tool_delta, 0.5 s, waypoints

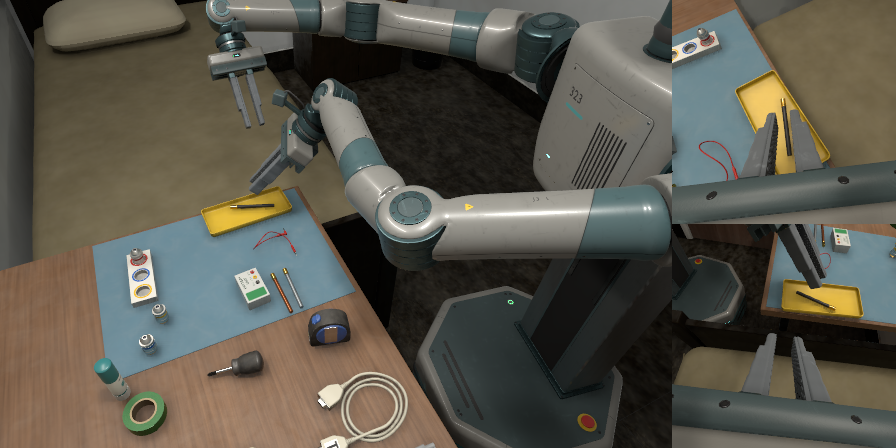R -194 615 957, 28 73 -62, -92 0 -40, 22. L -171 660 779, -66 75 -5, -7 0 100, 18. Camera 733, 0 71 70, 100 0 0

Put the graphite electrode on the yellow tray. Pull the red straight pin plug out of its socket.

R500500500499500500500 L514500438499499501500
